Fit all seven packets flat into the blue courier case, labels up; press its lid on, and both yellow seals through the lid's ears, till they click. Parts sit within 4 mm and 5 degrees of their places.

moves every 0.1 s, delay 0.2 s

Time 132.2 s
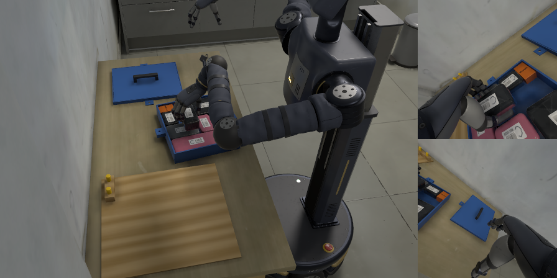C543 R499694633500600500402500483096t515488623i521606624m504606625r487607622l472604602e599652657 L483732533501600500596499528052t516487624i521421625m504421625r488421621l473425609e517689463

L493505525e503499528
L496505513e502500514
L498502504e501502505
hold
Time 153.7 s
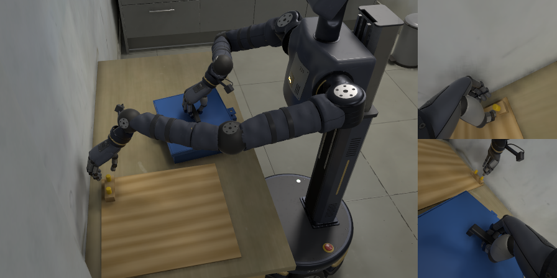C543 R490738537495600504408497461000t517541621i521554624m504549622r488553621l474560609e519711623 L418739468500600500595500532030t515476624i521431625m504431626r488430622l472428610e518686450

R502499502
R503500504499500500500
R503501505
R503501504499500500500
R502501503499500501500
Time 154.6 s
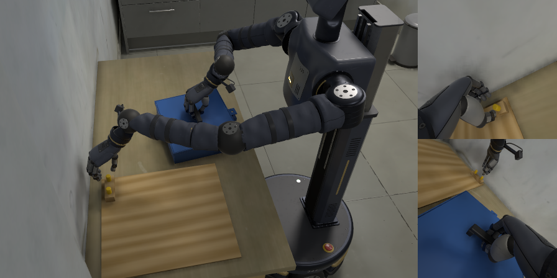C543 R491740539494600501408495461000t517541621i521554624m504549622r488553621l474560609e522711627 L418739468500600500595500532030t515476624i521431625m504431626r488430622l472428610e518686450

R501502501498500501500
R501501501
R500500500499500501500i499478489m500496497l500499500
hold
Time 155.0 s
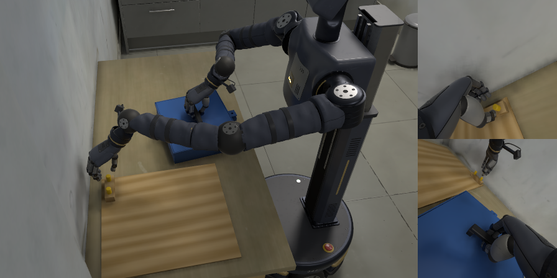C543 R491741539493600498408493461000t517541621i521554624m505549622r488553621l474560609e524712629 L418739468500600500595500532030t515476624i521431625m504431626r488430622l472428610e518686450

hold
hold
R500501500
R500502500
R500504500
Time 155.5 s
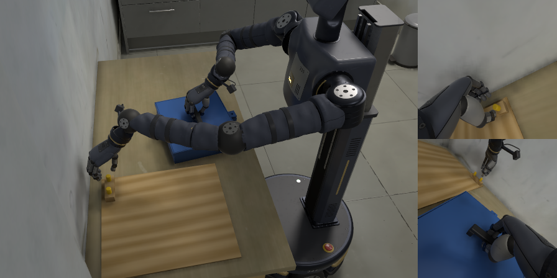C543 R491742539492600497408492461000t517541621i520554624m505549622r488553621l474560609e525712629 L418739468500600500595500532030t515476624i521431625m504431626r488430622l472428610e518686450

R500506501
R500508500 L500500499
R500511500
R500513500
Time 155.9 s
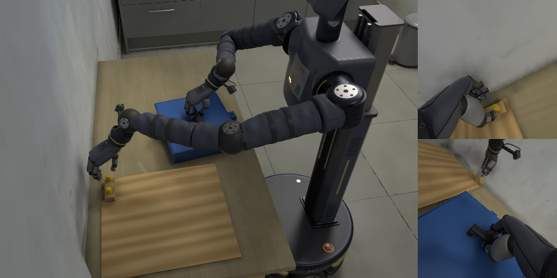C543 R491742539492600496408491461000t517541621i520554624m505549622r488553621l474560610e525712630 L418739468500600500595500532030t515476624i521431625m504431626r488430622l472428610e518686450

R500514500t504532482i500480491m499496498r500496499l499497499 L499501500
R500514501
hold
R500511501
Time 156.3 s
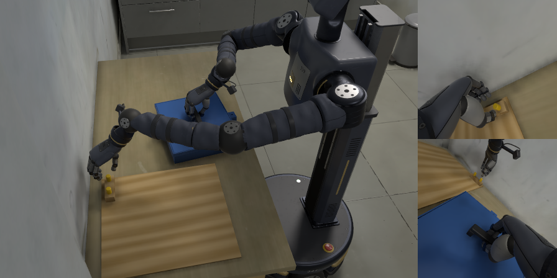C543 R491743539491600496408490461000t516542621i520554624m505549622r488553621l474560609e526713630 L419738468500600500595500532030t515476624i521431625m504431626r488430622l472428610e518686450

R500507501
R500504500
R500501500
R500499501 L499500501
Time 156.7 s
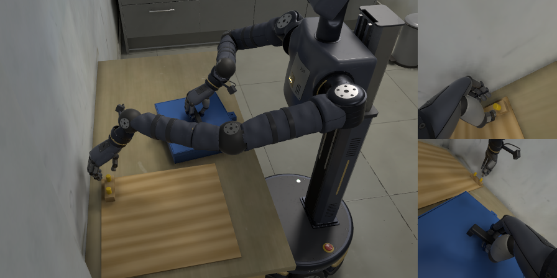C543 R491743539492600496408491461000t517541621i520554624m504549622r487553621l473560609e526712630 L419739468500600500595500532030t515476624i521431625m504431626r488430622l472428610e518686450

R500497501
R500499501r501495498
R500500501
R500501501
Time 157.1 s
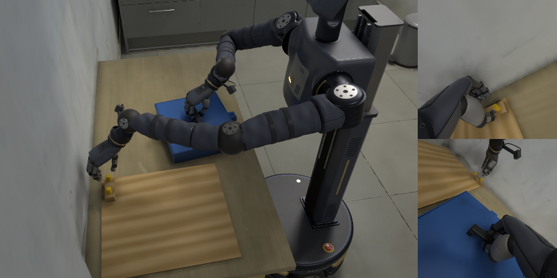C543 R491743539493600497408492461000t517541621i520554624m504549622r487553621l473560609e525712629 L418739468500600500595500532030t515476624i521431625m504431626r488430622l472428610e518686450

hold
hold
R500499500500500500500
hold
hold
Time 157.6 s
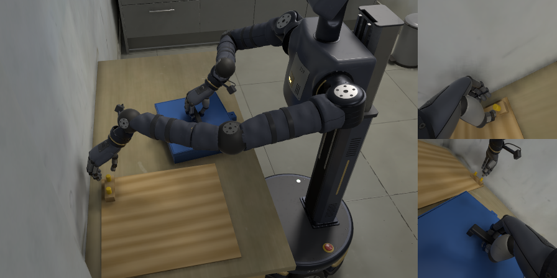C543 R491743539492600497408492461000t517541621i520554624m504549622r487553621l473560609e525712629 L418739468500600500595500532030t515476624i521431625m504431626r488430622l472428610e518686450

hold
R500499500500500500500
hold
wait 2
R500501500501501500500t502523489i500486494m501497499r501497499l500498500
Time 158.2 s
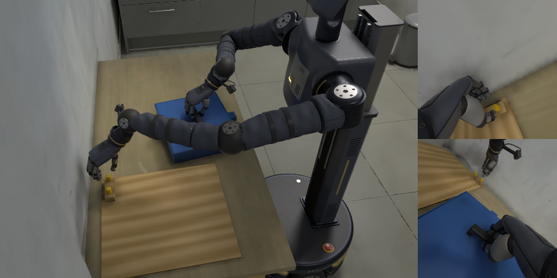C543 R491743539493600496408492461000t517541621i520554624m504549622r487552621l473560609e526712630 L418739468500600500595500532030t515476624i521431625m504431626r488430622l472428610e518686450

R500501501502501499500t500507498i500496499m500499500r500499500l500499500
R500502501t500499500i500501500m500501500r500501500l500501500
R500502501501501499500t500498500i500502500m499502499r500502500l500502500
R500502501501500498500t500497500i500503500m500503499r500503500l500503500
R500502500501500498500t499495500i500505500m500506500r500505500l499505500
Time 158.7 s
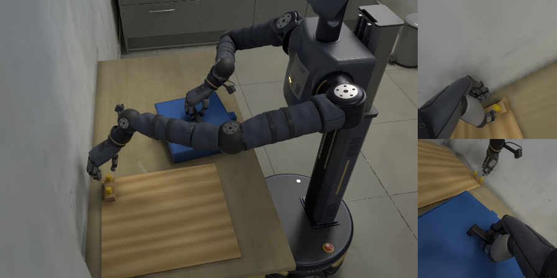C543 R491743539493600497408493461000t517540622i520555624m504549623r487553622l473560609e525712629 L418739468500600500595500532030t515476624i521431625m504431626r488430622l472428610e518686450

Rt498482502i500516501m499515501r500516500l500509500
R500501500501500499500t497469503i500526502m500525503r500519500l499518500
R500502500501500498500t497457501i501538500m500526503r500523501l498524499
R501503500501500498500t498451497i501530500m501526503r500525501l499525496
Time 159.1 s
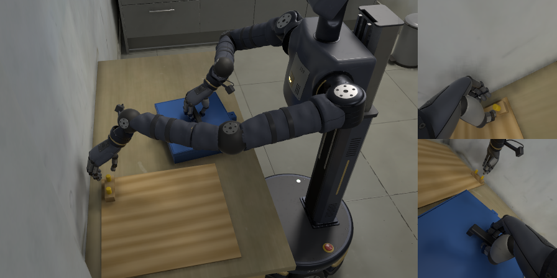C543 R491743539495600498408495461007t517536621i520560624m504557622r487560622l473566609e524712628 L418739468500600500595500532030t515476624i521431625m504431626r488430622l472428610e518686450

R502504501501500498500t500451491i501521500m501528501r500526501l500522493
R502502501t499466489m500524500r500523499l501515494
R501493500499500502500t500496499i500505499m500522499r500515498
R501482501498500505500t500511505m500513498 L500500500
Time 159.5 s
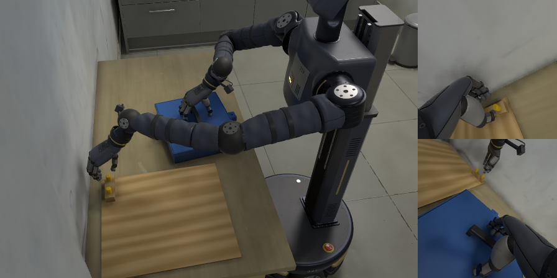C543 R491742539497600500408498461095t515484621i521601625m504587626r487592623l472596606e523712628 L418739468500600500595500532030t515476624i521431625m504431626r488430622l472428610e518686450

R500469511498500504500t501515506m500503499
R498463523t500510504m500498500
R496471540500499499500
R494484554501499498500m500498501
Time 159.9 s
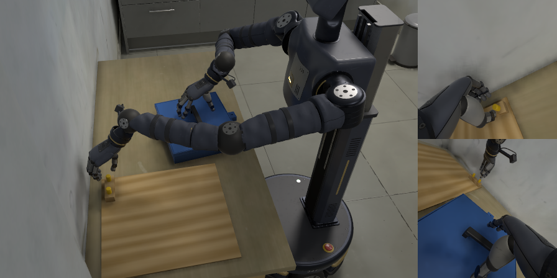C543 R491735541493600498408492461096t515483621i521602625m504610624r487607621l472604602e524709630 L418739468500600500595500532030t515476624i521431625m504431626r488430622l472428610e518686450

R493490560501499498500
R493492561501499498500
R493492560501499498500
R493492560500499498500
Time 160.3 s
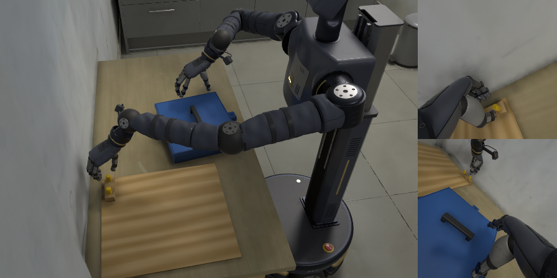C543 R488726562495600498408494460096t515488623i521602625m504607625r487607621l472604602e538693649 L418739468500600500595500532030t515476624i521431625m504431626r488430622l472428610e518686450

R493492560500499498500
R493492560501499499500e542456507
R493493556501499499500
R494493550500500498500
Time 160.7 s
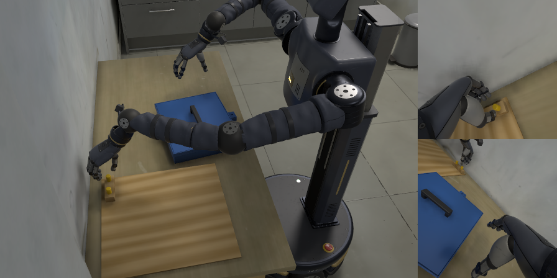C543 R485722589498600499409498458096t515488623i521602625m504607625r487607621l472604602e561670661 L418739468500600500595500532030t515476624i521431625m504431626r488430622l472428610e518686450

R496496536
R497498522501500499500
R499499511
R500499503
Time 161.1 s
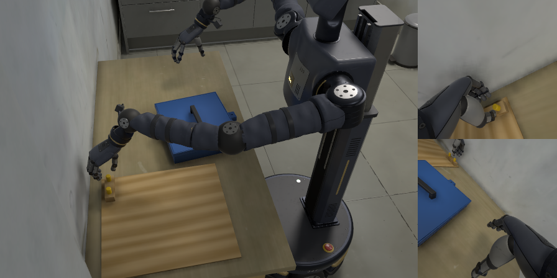C543 R482719610500600499409499458096t515488623i521602625m504607625r487607621l472604602e572658661 L418739468500600500595500532030t515476624i521431625m504431626r488430622l472428610e518686450

hold
hold
L501506501
L501513502
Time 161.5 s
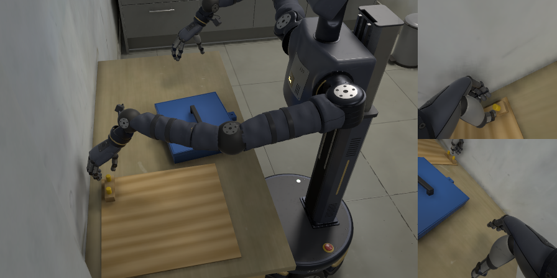C543 R482719613500600500409500458096t515488623i521602625m504607625r487607621l472604602e573658661 L418739468500600500595500532030t515476624i521431625m504431626r488430622l472428610e518686450

L501516502
L500515501
L500510500
L500505500
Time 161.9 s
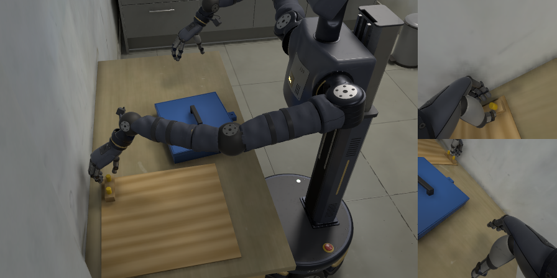C543 R482719613500600500409500458096t515488623i521602625m504607625r487607621l472604602e573658661 L419743469500600500595500532030t515476624i521431625m504431626r488430622l472428610e519688451

hold
hold
hold
Lt500495500i500505500m500506500r500505500l500505500
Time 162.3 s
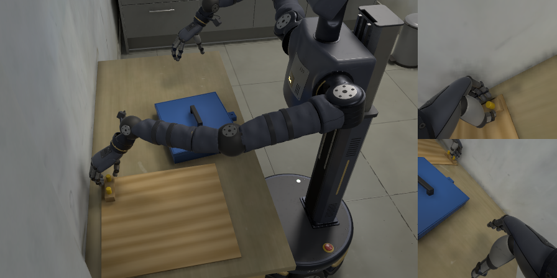C543 R482719613500600500409500458096t515488623i521602625m504607625r487607621l472604602e573658661 L418746469500600500595500532030t515476624i521431625m504431626r488430622l472428610e519689452

hold
Lt500495500i500505500m500506500r500505500l500505500
Lt500495500i500505500m500506499r500505500l500506500
Li500505500m500506500r500505500l500506500
Lt500496500i500505500m500506500r500505500l500506500
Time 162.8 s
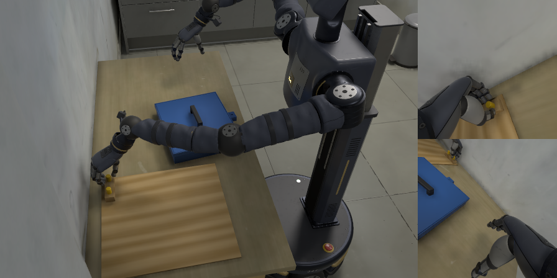C543 R482719613500600500409500458096t515488623i521602625m504607625r487607621l472604602e573658661 L418746469500600500595500532019t515471624i521436625m504437626r488435622l472433610e519689452

Lt500496500i500505500m500505500r500505500l500506500
Lt499500500i500505500m500501500r500505500l500506500
Li500505500m500500499r500505500l500506500
Lt500497499i500501499m500502499r500507500l500505499
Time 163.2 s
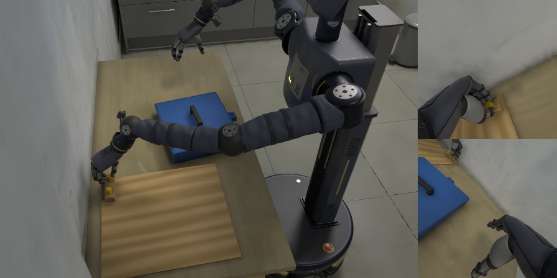C543 R482719613500600500409500458096t515488623i521602625m504607625r487607621l472604602e573658661 L418746469500600500595500532010t515467625i521442626m504443626r488442622l472441610e519689452

Lt501491498i499501499m500504499
Lt502488497i499502499
L501496500i499504499
L501487500t501491497i500505498m501504498
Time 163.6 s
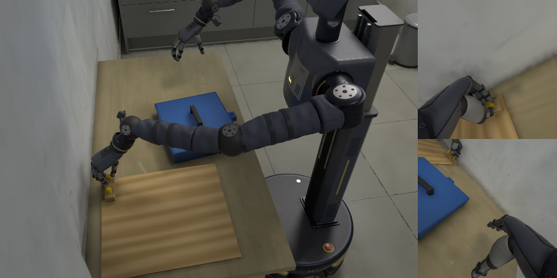C543 R482719613500600500409500458096t515488623i521602625m504607625r487607621l472604602e573658661 L418746469500600500595500532009t515467625i521443625m503443626r488449622l472447609e519689452

L502477504t500493498i500506498m501505498
L507468511t499493498
L515471523
L524485537e501494492
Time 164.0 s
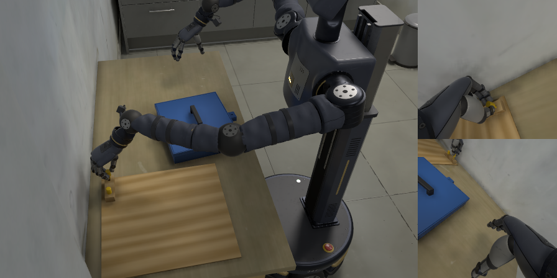C543 R482719613500600500409500458096t515488623i521602625m504607625r487607621l472604602e573658661 L419739470500600500595500532008t516466624i521443625m504443626r488449622l472447609e519687450

L529496546t500490497e500498498
L531499549t500489497i499506498e499501504
L532500550t500488497e498503509
L532501549m500506497e497503513
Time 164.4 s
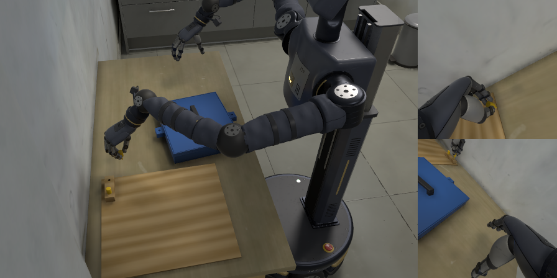C543 R482719613500600500409500458096t515488623i521602625m504607625r487607621l472604602e573658661 L430733487499600500595501532008t516466624i521443625m504443626r488449622l472447609e519684446

L531501549e496502518
L531500549
L530501546t499491497i500506498m501505498
L527502541t499490497
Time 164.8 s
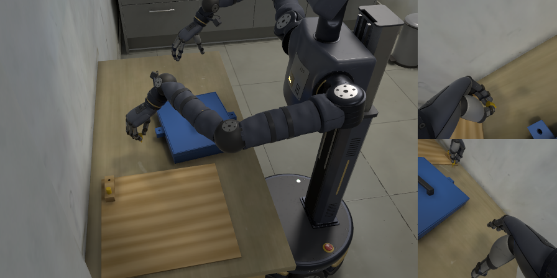C543 R482719613500600500409500458096t515488623i521602625m504607625r487607621l472604602e573658661 L444733509499600500595501532008t516465625i521443626m503443626r488449622l472447609e518685451

L521502532
L514503522m500506497
L507503511
L502502504
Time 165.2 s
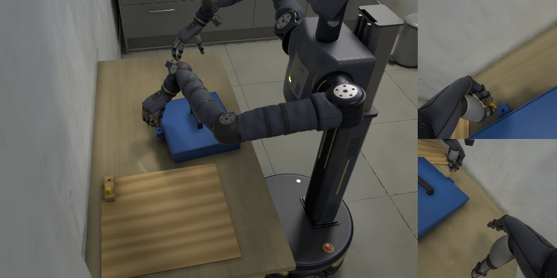C543 R482719613500600500409500458096t515488623i521602625m504607625r487607621l472604602e573658661 L454734525500600500595500532008t516466625i521443626m504443626r488449622l472447609e517687461

hold
hold
hold
L500504500
L501509500
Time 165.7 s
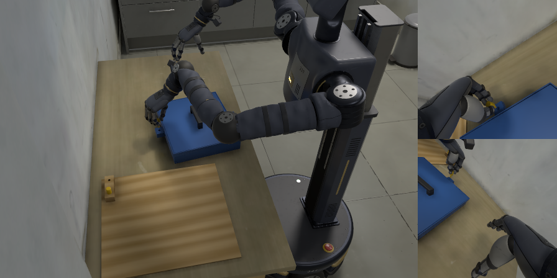C543 R482719613500600500409500458096t515488623i521602625m504607625r487607621l472604602e573658661 L455734527500600500595500532008t516466625i521443625m503443626r488449622l472447609e517688463

L501511500
L500510500e500501500
L500511500
L500511500
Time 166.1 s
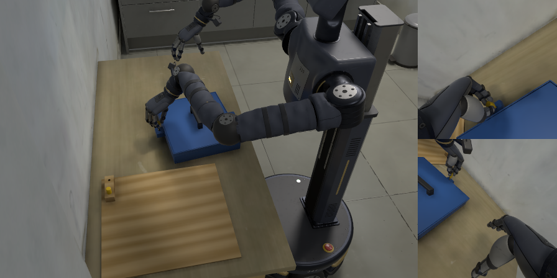C543 R482719613500600500409500458096t515488623i521602625m504607625r487607621l472604602e573658661 L455738527500600500595500532008t516466625i521443625m503443626r488449622l472447609e517690463

L500507500
Lt498489496m501506497
L500500499
hold
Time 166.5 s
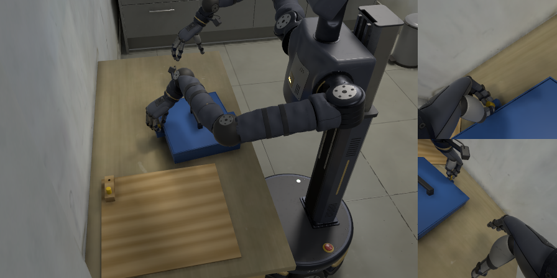C543 R482719613500600500409500458096t515488623i521602625m504607625r487607621l472604602e573658661 L455742528500600500595500532008t516466625i521443625m503443626r488449622l472447609e517691464

hold
hold
hold
L500499499
hold
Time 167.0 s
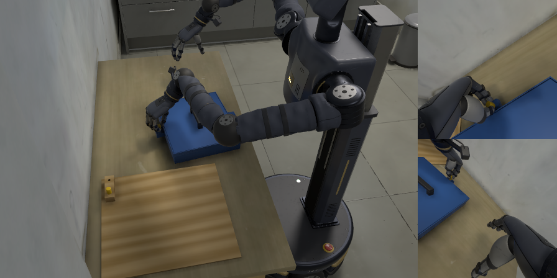C543 R482719613500600500409500458096t515488623i521602625m504607625r487607621l472604602e573658661 L455742527500600500595500532008t515466624i521443625m503443626r488449622l472447609e517691463

hold
hold
Lt499492498i500504499m501505498
L500499500t500497499i500501499m500502499
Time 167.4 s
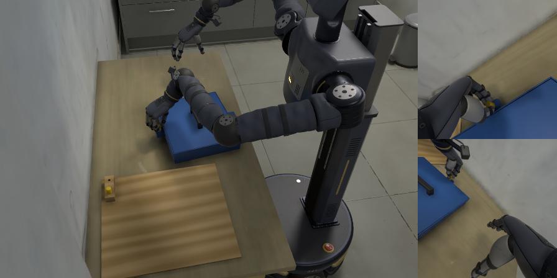C543 R482719613500600500409500458096t515488623i521602625m504607625r487607621l472604602e573658661 L455742527500600500595500532008t515466624i521443625m503443626r488449622l472447609e517691463

Lt500501500i500499500m500499500r500499500l500499500
L500498499t500502500i500498500m500498500r500497500l500497500
L500493500t500503500i500497500m500497500r500496500l500496500
L500488500t500504500i500495500m500496500r500495500l500495500
